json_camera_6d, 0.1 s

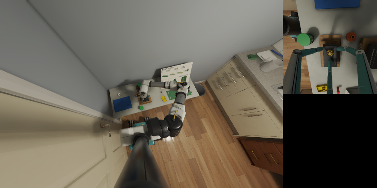R 26 67 1202, 1 37 93, 27 -89 36, 55, tips 0 -34 199, 29 17 200, -29 16 199. Camera 1211, 0 -36 -93
{"arm": {"position": [0.026, 0.067, 1.202], "rotation": [-0.962, -0.250, 0.109, 0.273, -0.894, 0.355], "gripper": 0.055, "thumb": [0.000, -0.034, 0.199], "index": [0.029, 0.017, 0.200], "middle": [-0.029, 0.016, 0.199]}}

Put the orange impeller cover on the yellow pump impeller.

{"arm": {"position": [0.025, 0.063, 1.195], "rotation": [-0.962, -0.250, 0.109, 0.273, -0.894, 0.355], "gripper": 0.055, "thumb": [0.000, -0.034, 0.200], "index": [0.029, 0.017, 0.200], "middle": [-0.029, 0.016, 0.199]}}
